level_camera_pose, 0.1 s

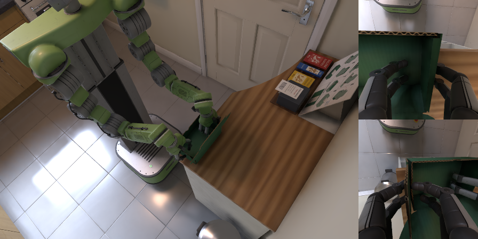R -131 1085 480, 26 95 16, 58 -29 76, 7, tips 18 -28 146, 18 -5 133, -18 11 145, -18 -29 146. L 0 1141 616, 10 100 1, 63 -7 77, 42, tips 19 29 147, 18 -29 146, -18 -29 146, -18 29 147. Base. Camera 1962, -12 85 51, 99 14 0
R467771370526595516558471576007t500500500i500500500m500500500r500500500 L500785404510600501563493577042t500500500i500500500m500500500r500500500 B500500500

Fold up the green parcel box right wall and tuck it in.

R465763368526595517558471576008t500499499i500500499m500503500r500499499 L500788404511599502563491577067i500475503
